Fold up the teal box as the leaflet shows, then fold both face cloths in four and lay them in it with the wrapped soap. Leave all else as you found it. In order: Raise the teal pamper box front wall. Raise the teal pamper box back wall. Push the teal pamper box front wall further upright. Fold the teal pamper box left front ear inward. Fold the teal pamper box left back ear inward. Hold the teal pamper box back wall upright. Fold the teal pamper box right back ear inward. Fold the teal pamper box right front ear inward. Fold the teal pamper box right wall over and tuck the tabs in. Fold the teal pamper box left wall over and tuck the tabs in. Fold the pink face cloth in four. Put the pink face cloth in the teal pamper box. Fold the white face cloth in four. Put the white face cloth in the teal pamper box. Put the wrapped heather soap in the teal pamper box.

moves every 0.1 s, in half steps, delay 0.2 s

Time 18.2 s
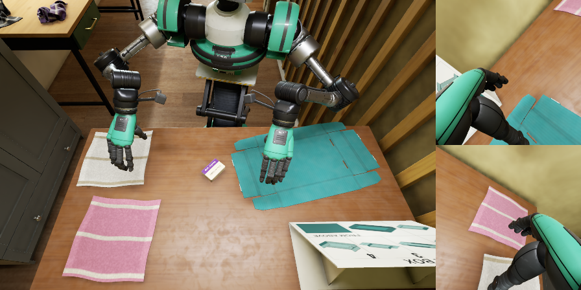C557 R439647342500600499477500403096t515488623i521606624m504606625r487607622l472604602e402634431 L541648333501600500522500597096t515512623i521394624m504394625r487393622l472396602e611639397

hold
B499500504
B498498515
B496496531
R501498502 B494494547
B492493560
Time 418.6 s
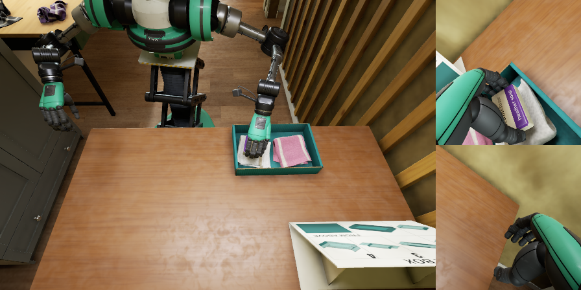C557 R375650375511597477510476403053t515513624i521581625m504582625r487581621l472583610e322643474 L535676367496600501520500598075t514499625i521409625m504409625r488409622l472411609e563635472

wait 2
Lt501486500
L500502500
L500504500
L500506500
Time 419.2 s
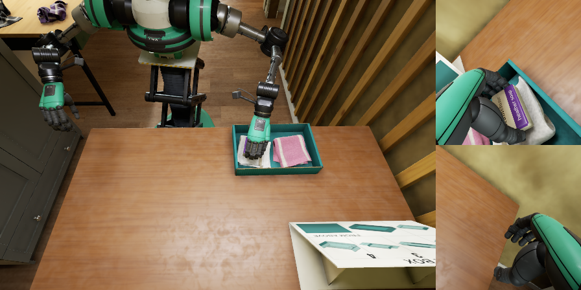C557 R375650375511597477510476403053t515513624i521581625m504582625r487581621l472583610e322643474 L535678367497600501520500598075t514499624i521409625m504409625r488409622l472411609e563636472

L500506500
L500506500
L500504500
L500504500
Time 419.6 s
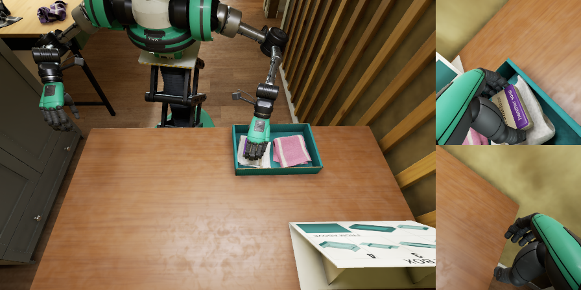C557 R375650375511597477510476403053t515513624i521581625m504582625r487581621l472583610e322643474 L535680367497600501520500598075t515499624i521409625m504409625r488409622l472411609e563636472

L502506499
L501506502
L501506502
L500504500
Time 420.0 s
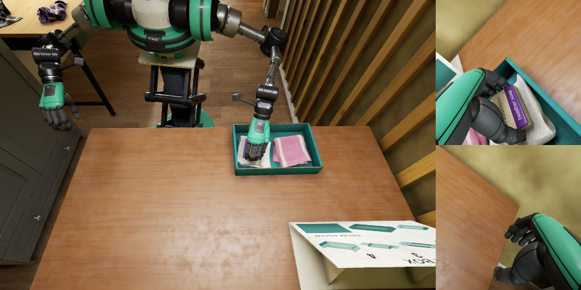C557 R375650375511597477510476403053t515513624i521581625m504582625r487581621l472583610e322643474 L535681367497600501520500598075t515499624i521409625m504409625r488409622l472411609e563636472

L500506500
L500506500
L500506500
L500506500
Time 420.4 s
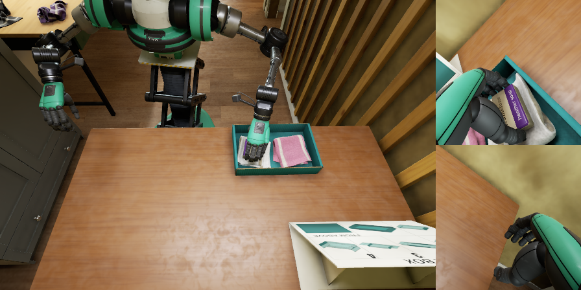C557 R375650375511597477510476403053t515513624i521581625m504582625r487581621l472583610e322643474 L535682367497600501520500598075t515499624i521409625m504409625r488409622l472411609e563637472

L500506500
L500498500
hold
hold
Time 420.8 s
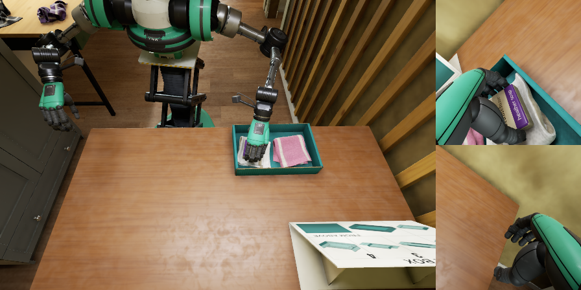C557 R374650375511597477510476403053t515513624i521581625m504582625r487581621l472583610e322643474 L535683367497600501520500598075t515499624i521409625m504409625r488409622l472411609e563637472

hold
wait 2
L500500500499498503500t500491501i500504500m500503500r500502500
Lt500499500i500501500m500501500r500501500
Lt500501500i500499500m500499500r500499500l500499500
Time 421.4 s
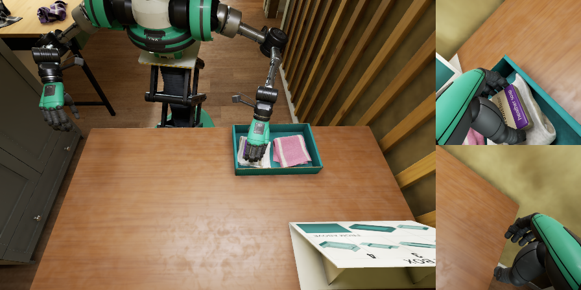C557 R374650375511597477510476403053t515513624i521581625m504582625r487581621l472583610e322643474 L535683367497600501520500598075t515499624i521409625m504409625r488409622l472411609e563637472

Lt500501500i500498500m500498500r500498500l500498499
Lt500501500i500497500m500497500r500497500l500498499
Lt500502500i500497500m500497500r500497500l500497499
Lt500506500i500493500m500493500r500492500l500493497
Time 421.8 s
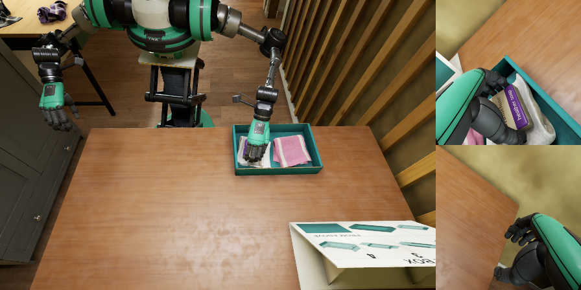C557 R374650375511597477510476403053t515513624i521581625m504582625r487581621l472583610e322643474 L535683367496600500519501598079t515502624i521407625m504407625r488408622l472411609e562638472

Lt500505500l500492497
Ll500492497
Ll499493497
L501492502i500499500m500499500l499495498
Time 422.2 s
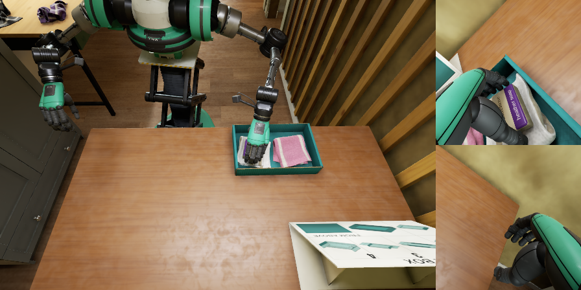C557 R375650375511597477510476403053t515513624i521581625m504582625r487581621l472583610e322643474 L535683367496600500519501598092t515507624i521400625m504401625r488400622l473406607e562638472

L501480502
L500470500501502497500m500499500r500499500l500498499
L500464500
L500462500
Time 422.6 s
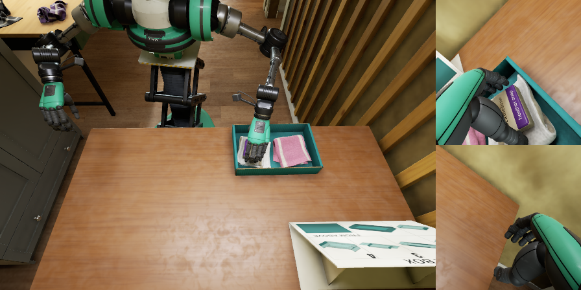C557 R375650375511597477510476403053t515513624i521581625m504582625r487581621l472583610e322643474 L535681367496600500519500598093t515508624i521399625m504400625r488399622l472401605e562638473

L500460500
L500456500
L498452501
L496450501
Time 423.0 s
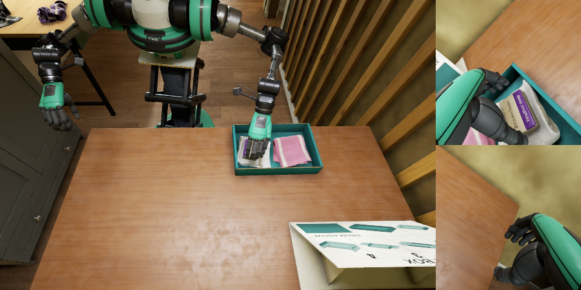C557 R375650375511597477510476403053t515513624i521581625m504582625r487581621l472583610e322643474 L535673367497600501520500598093t515508624i521399625m504399625r488398622l472399604e563635472

L490450501
L478454505498500501500
L464456505496500501500
L452460509495498504500
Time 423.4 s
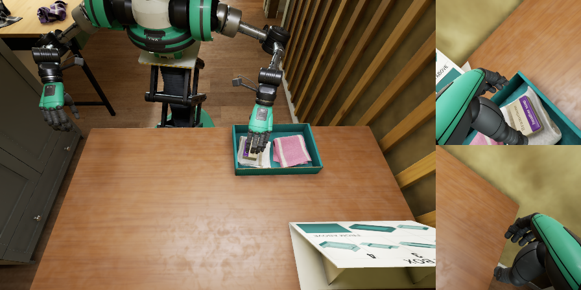C557 R375650375511597477510476403053t515513624i521581625m504582625r487581621l472583610e322643474 L534663367497600501520500598093t515508624i521399625m504399625r488398622l472399604e564633470

L444462509495498504500
L438466509495498504500
L435468508494498502500e506468487
L433472509494498502500
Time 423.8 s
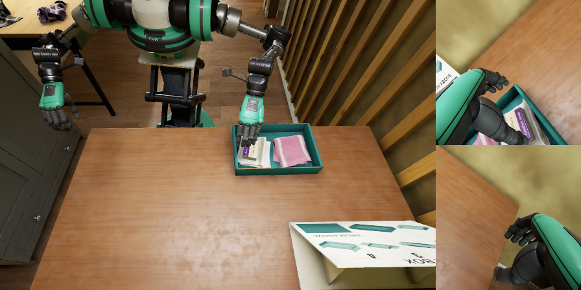C557 R374650375511597477510476403053t515513624i521581625m504582625r487581621l472583610e322643474 L524655369495600497519504598093t515508624i521399625m504399625r488398622l472399604e564631469

L433478507497498503500
L432482503499498503500
L433486500499498503500
L435490502499498503500
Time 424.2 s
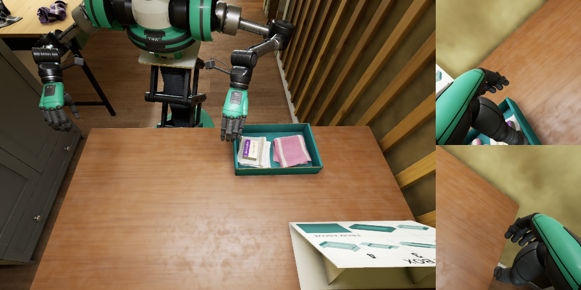C557 R375650375511597477510476403053t515513624i521581625m504582625r487581621l472583610e322643474 L511650370494600494517507598093t515508624i521399625m504399625r488398622l472399604e565624466

L439492500499496503500
L444492501
L446492501498498501500
L450492501
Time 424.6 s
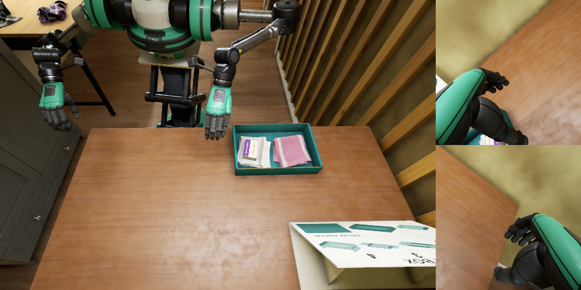C557 R375650375511597477510476403053t515513624i521581625m504582625r487581621l472583610e322643474 L498648369493599493515508599093t515508624i521399625m504399625r488398622l472399604e565604460

L454494500499498503500
L458494501499498503500
L463494501
L465494501498498501500
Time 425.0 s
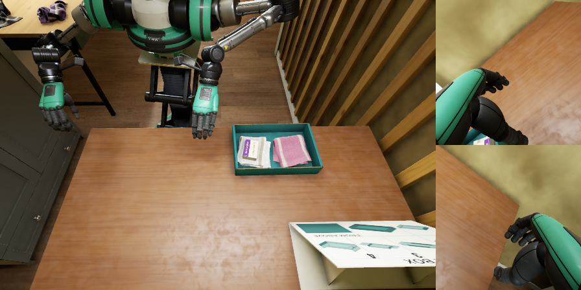C557 R374650375511597477510476403053t515513624i521581625m504582625r487581621l472583610e322643474 L488647369493599492514509599093t515508624i521399625m504399625r488398622l472399604e560589454

L468494500
L475496500
hold
hold
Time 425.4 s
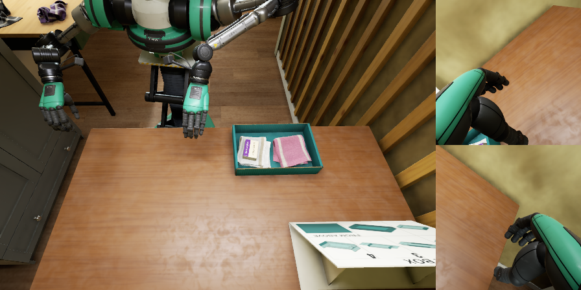C557 R374650375511597477510476403053t515513624i521581625m504582625r487581621l472583610e322643474 L481645369493599491513510599093t515508624i521399625m504399625r488398622l472399604e555582450

hold
hold
hold
hold
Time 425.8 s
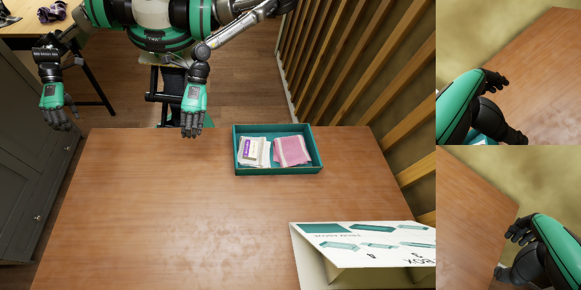C557 R375650375511597477510476403053t515513624i521581625m504582625r487581621l472583610e322643474 L480645369492599491513510599093t515508624i521399625m504399625r488398622l472399604e554581449

hold
hold
hold
hold
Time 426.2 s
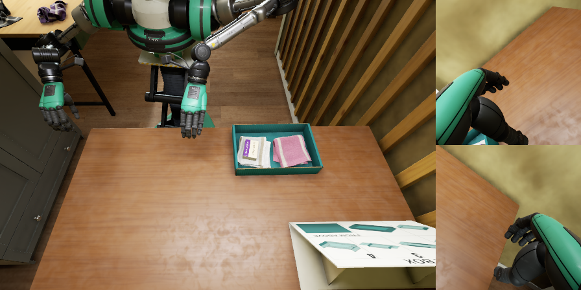C557 R374651375511597477510476403053t515513624i521581625m504582625r487581621l472583610e322643474 L480645369492599491513510599093t515508624i521399625m504399625r488398622l472399604e554581449

hold
hold
hold
hold
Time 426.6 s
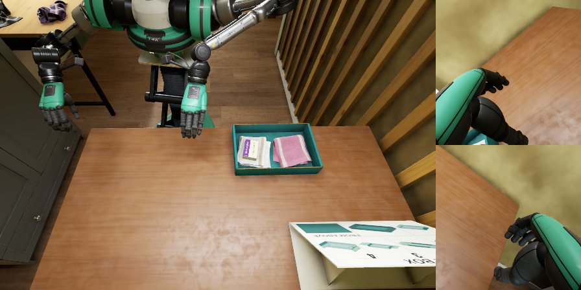C557 R375650375511597477510476403053t515513624i521581625m504582625r487581621l472583610e322643474 L480645369492599491513510599093t515508624i521399625m504399625r488398622l472399604e554581449

done
